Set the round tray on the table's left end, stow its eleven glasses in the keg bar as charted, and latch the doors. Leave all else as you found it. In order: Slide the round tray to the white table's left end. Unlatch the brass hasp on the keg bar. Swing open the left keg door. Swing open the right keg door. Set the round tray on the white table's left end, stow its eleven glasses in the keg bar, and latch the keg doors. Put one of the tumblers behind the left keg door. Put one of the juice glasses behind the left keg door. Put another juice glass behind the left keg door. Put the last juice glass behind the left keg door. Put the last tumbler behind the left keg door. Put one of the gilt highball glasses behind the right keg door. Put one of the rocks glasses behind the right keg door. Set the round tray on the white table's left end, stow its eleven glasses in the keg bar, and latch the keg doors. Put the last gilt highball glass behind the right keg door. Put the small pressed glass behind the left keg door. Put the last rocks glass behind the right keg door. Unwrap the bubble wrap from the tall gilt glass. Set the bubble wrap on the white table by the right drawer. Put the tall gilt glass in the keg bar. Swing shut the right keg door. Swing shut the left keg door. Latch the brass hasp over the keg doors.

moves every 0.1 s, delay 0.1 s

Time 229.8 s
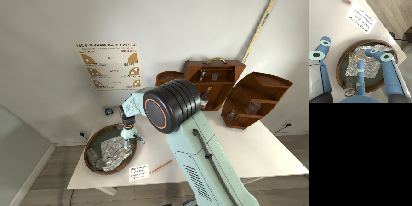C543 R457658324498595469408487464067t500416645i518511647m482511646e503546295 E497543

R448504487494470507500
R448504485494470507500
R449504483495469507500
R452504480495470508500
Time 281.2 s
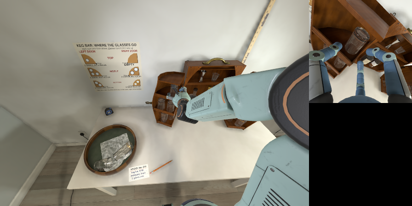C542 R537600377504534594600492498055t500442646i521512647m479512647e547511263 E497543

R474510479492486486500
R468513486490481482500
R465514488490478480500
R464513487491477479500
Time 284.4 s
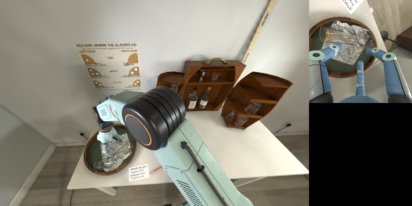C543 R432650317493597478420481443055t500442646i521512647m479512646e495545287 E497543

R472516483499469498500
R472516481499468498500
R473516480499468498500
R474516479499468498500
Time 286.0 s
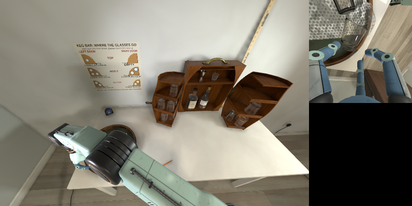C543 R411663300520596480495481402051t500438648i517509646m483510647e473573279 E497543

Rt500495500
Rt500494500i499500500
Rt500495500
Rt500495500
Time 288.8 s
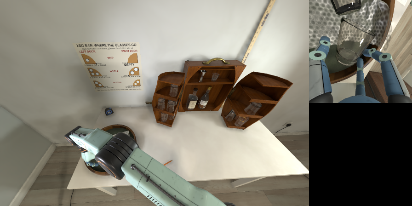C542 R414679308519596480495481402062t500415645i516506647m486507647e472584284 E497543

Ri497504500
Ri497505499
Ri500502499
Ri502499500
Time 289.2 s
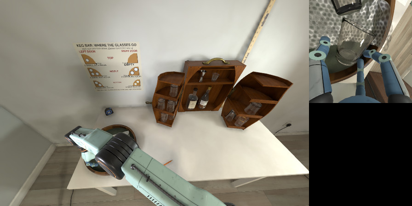C543 R414679308519596480495481402063t500415645i513510647m485509646e472584284 E497543

R500500500
R500503499500501500500
R500506498500501499500
R499507497
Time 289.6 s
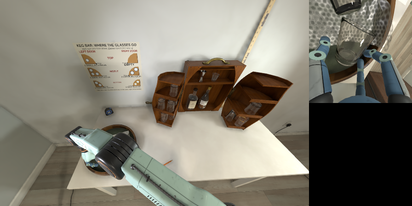C543 R414680307520596480494481402064t500415645i515509647m485509646e472584284 E497543

R499506497500501499500
R500504498
hold
hold
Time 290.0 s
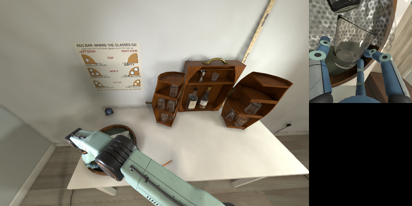C543 R414682307520596480493481402064t500415645i515509647m485509646e471586283 E497543

Rt500501500i499499500m502499500
Rt500507501i494496500m506497500
Rt500507501
Rt500509501i494496500m506497500
Rt500510501m504497500
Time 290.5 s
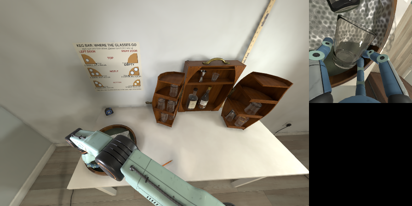C542 R414682307520596480493481402050t500423647i509505647m490506646e471586283 E497543

Rt500511501m503498500
Rt500511500i498499499
Rt500514500i497498498m503498499
Rt500516500i496495497m504495498
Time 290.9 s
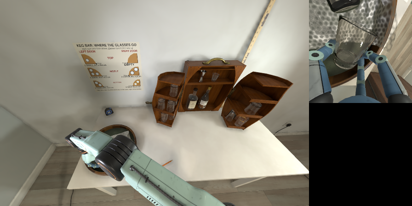C543 R414682306520596480493481402043t500432647i508507648m492507648e471586283 E497543

Rt500520500i495492496m505492497
Rt500523500i494488495m506488496
Rt500526499i494484493m506485493
Ri493484493m507484493
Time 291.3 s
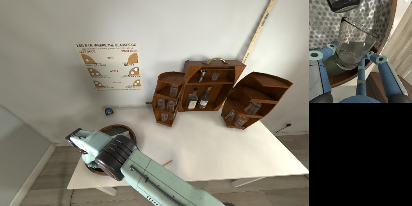C543 R414682306520596480493481402042t500436646i508509648m492508648e471586283 E497543

R499496500
R498483500
R497468500
R498459501
R501457504501501500500
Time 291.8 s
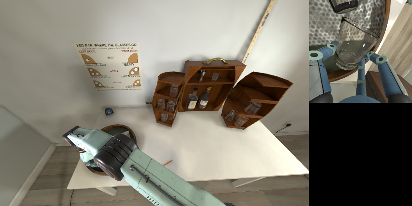C543 R413673307520596480493481402041t500436646i508509648m492508648e473580283 E497543

R510464511501504501500
R521473518501507501500
R533484524502510502500
R542491527503513503500
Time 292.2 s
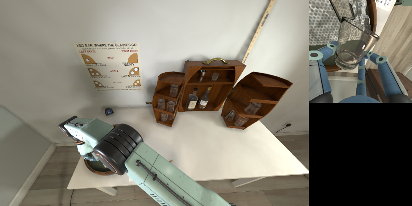C542 R419659312517597480486483403041t500436646i507509648m492508648e480565286 E497543

R547494527503514503500
R549494525504514504500
R550495522504513504500
R552495521505513504500
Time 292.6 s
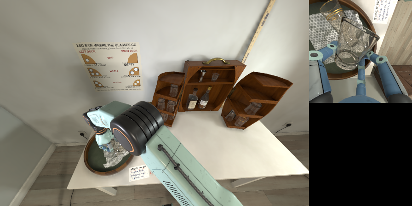C543 R439657323507598483467486407041t500436646i508509648m492508648e496548290 E497543

R552495520505513504500
R551494520506513504500
R552494520507514504500
R552495520508514505500
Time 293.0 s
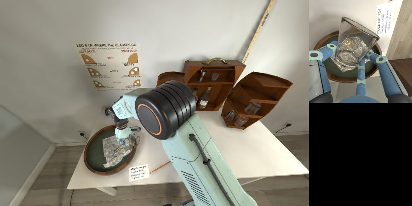C543 R461655332497599490450490414041t500436646i508509648m492508648e512536291 E497543

R551495520509514505500
R551494520509514505500
R550494520510514504500
R550495521511514504500
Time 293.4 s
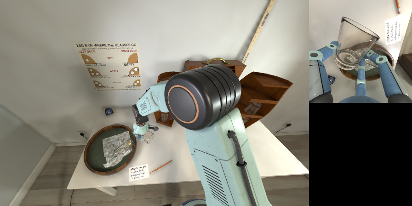C543 R483653341488599504433495426041t500436646i508509648m492508648e526527289 E497543

R549495521511514504500
R550494520512515504500
R550494520513515503500
R550494520513515502500
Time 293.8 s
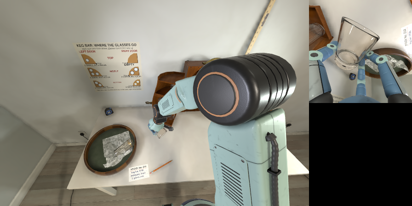C543 R505651351484596525419501442041t500436646i508509648m492508648e537522286 E497543

R550494520513516502500
R551494519514516502500
R552495518514516501500
R553495517514516500500
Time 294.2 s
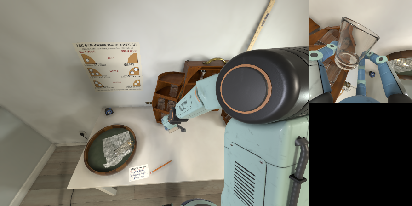C543 R526648360489588546407508463041t500436646i508509648m492508648e544520284 E497543

R555495517514517499500
R554495516514517499500
R552495515514517498500
R552494515514517497500
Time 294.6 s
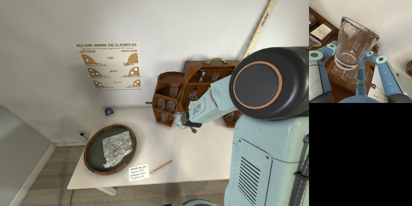C543 R549645367503577564401513489041t500436646i508509648m492508648e550521286 E497543

R552493515514517497500
R550494514514517497500
R550493515514517497500
R550493516514517497500
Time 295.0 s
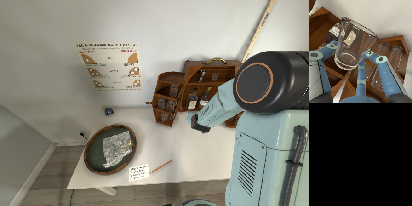C542 R572642374523561575403516517041t500436646i508509648m492508648e555525292 E497543

R549492516514517496500
R550492517515517496500
R549492518515516496500
R549493518515515496500
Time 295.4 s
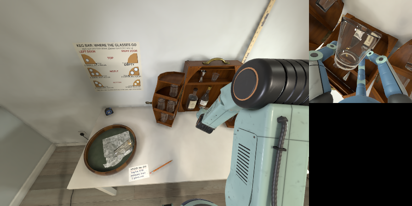C543 R595638380545543578411514543041t500436646i508509648m492508648e561532300 E497543

R549493517516515495500
R549492517516515495500
R550492516517515495500
R551492514517515495500
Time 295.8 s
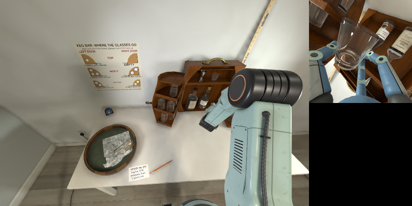C543 R617634387564522574423507564041t500436646i508509648m492508648e568542308 E497543

R551493511518515495500
R547494508517513495500
R530497505511508496500
hold
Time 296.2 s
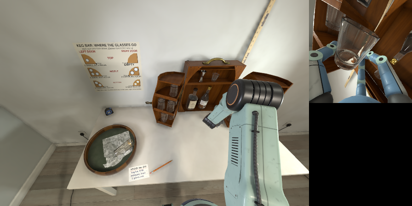C543 R639630390578500562438495578041t500436646i508509648m492508648e575553315 E497543

hold
R498500501
hold
hold
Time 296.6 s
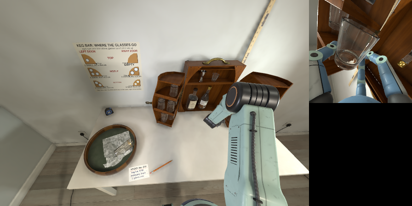C543 R640630391579499561439494579041t500436646i508509648m492508648e575554315 E497543

R500500501
hold
R500500501
hold
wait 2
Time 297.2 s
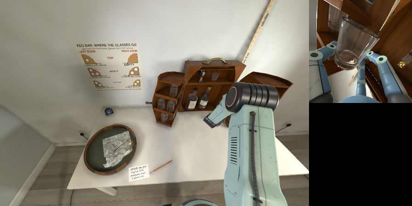C543 R640630391579499562439494579041t500436646i508509648m492508648e575554315 E497543

R505500505502504499500
R510499511503508497500
R515500515502507498500
R517500515501503499500
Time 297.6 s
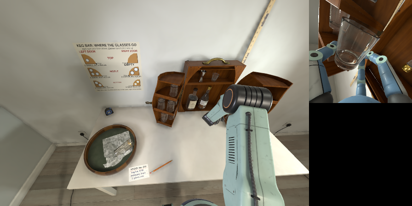C543 R644630395583495555445493583041t500436646i508509648m492508648e575559318 E497543

R519500515
R520499515
R520499515
R520500516
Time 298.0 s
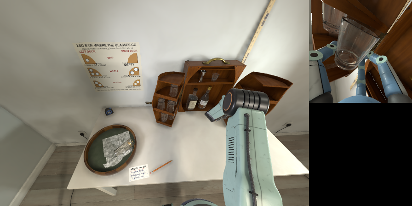C543 R652630402584495554445493583041t500436646i508509648m492508648e579564319 E497543

R520500516
R520499515
R520499515500500500500
R519500514
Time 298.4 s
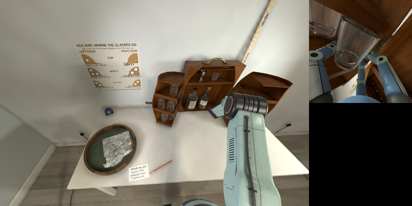C542 R661630409584495554446493584041t500436646i508509648m492508648e584570320 E497543

R518500513
R515500512
R513499510
R510499508
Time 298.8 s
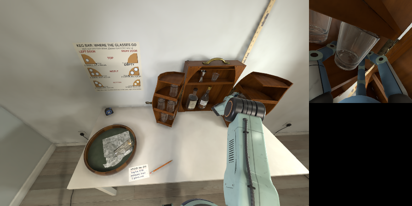C543 R668630414584495554446493584041t500436646i508509648m492508648e587576321 E497543

R505500504
R502501501
R500503500
R499507500
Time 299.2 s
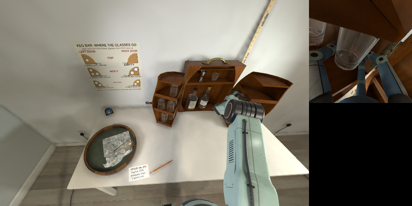C543 R670631415584495554446493584041t500436646i508509648m492508648e588578321 E497543

R499509500
R500509500
R500509500
R499508500
